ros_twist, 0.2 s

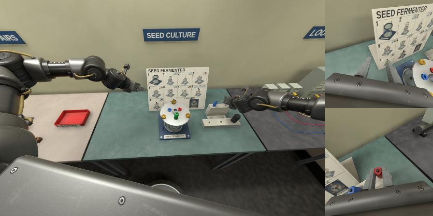R 727 -328 149, 76 -8 -64, -10 -99 0, 19. L 632 270 245, 66 -25 -71, -35 -94 0, 43. Base. Camera 126 15 686, 63 13 -76, 20 -98 0

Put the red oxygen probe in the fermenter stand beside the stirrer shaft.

right_twist: {linear: {x: 0.001, y: -0.001, z: 0.158}, angular: {x: 0.00, y: 0.00, z: 0.00}}
right_gripper: {position: 0.000}
left_twist: {linear: {x: 0.000, y: 0.000, z: 0.000}, angular: {x: 0.00, y: 0.00, z: 0.00}}
left_gripper: {position: 0.043}
cmd_vel: {linear: {x: 0.000, y: 0.000}, angular: {z: 0.00}}
